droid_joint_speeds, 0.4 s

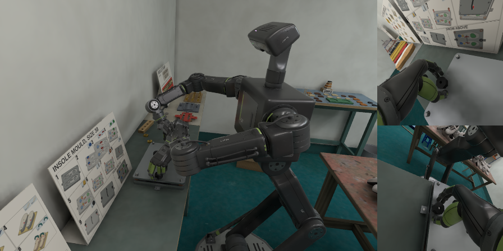R joints 78 56 -98 87 116 -91 -122, 379 -300 59, 0 0 -100, -87 50 0, 41, tips 15 18 125, 24 74 126, 6 75 126, -10 40 66, -21 39 60. L joints 73 1 -97 91 46 -110 134, 438 -29 60, 1 0 -100, -72 -70 0, 41, tips 15 -18 124, 24 -75 125, 6 -75 125, -10 -40 66, -21 -39 60. Torso joints 434. Base. Camera 417 799 699, -10 -89 -44, -99 9 5

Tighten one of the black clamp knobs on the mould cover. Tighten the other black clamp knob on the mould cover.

[0.00, 0.00, 0.00, 0.01, 0.00, -0.01, 0.01, 0.74, 0.000, 0.005, 0.000, 0.000, -0.025, 0.000, 0.000, -0.022, 0.000, 0.000, 0.000, 0.000, 0.000, 0.000, 0.000, 0.00, 0.00, 0.00, 0.00, 0.00, 0.00, 0.00, 0.74, 0.000, -0.014, 0.000, -0.001, 0.016, 0.000, 0.000, 0.019, 0.000, 0.000, 0.000, 0.000, 0.000, 0.000, 0.000, 0.000, 0.000, 0.000, 0.000]
